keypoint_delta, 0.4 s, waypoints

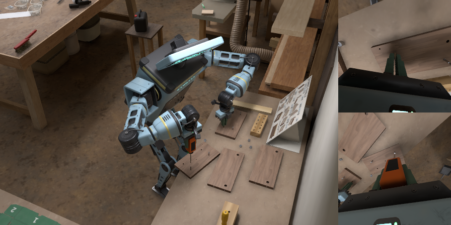R 45 1295 1161, 0 100 0, -82 0 -57, 42. L 269 1483 1487, 1 100 0, 82 -1 58, 6. Base. Camera 2312, -3 68 73, 100 5 0

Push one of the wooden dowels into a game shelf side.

R500499500492500495508500506 L500503504494500495504500502 B500500500
